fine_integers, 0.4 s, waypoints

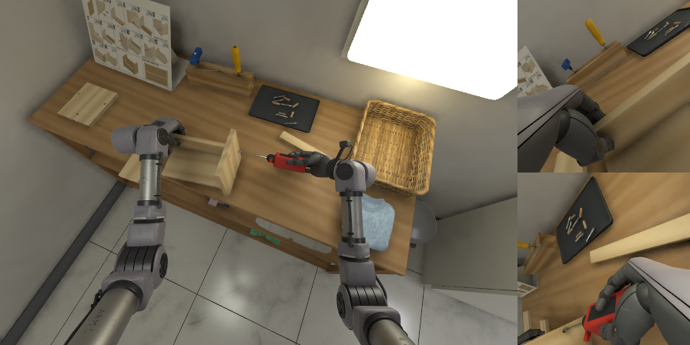R 575 -106 864, 16 98 -10, 61 -17 -77, 21, tips 0 25 122, 21 47 118, 5 75 125, -14 79 122, -33 71 109. L 656 285 837, 10 -5 -99, -96 26 -11, 8, tips 15 -36 123, 22 -60 125, 5 -60 126, -12 -61 121, -30 -56 109. Base. Head 0 66. Camera 219 0 1528, 41 0 -91, 0 -100 0
57550,-10609,86353,-16509,-4412,-6281,2140,-15,2490,12182,2061,4747,11840,500,7513,12500,-1361,7867,12194,-3305,7077,10888,65637,28516,83747,-18783,24511,-1487,850,1499,-3611,12325,2158,-5962,12466,500,-5960,12553,-1201,-6069,12050,-2988,-5569,10930,0,0,0,-1,11499

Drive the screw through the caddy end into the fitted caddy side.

57754,-10530,86621,-16500,-4325,-6206,736,783,6568,10452,2055,4757,11847,500,5206,11662,-1057,7021,12072,-2791,6811,10892,65765,28482,83810,-18814,24515,-1535,0,2436,-8113,9319,1954,-3813,11541,500,-4710,12013,-1219,-5784,11910,-3007,-5560,10931,-20,-4,-6,-9,11499
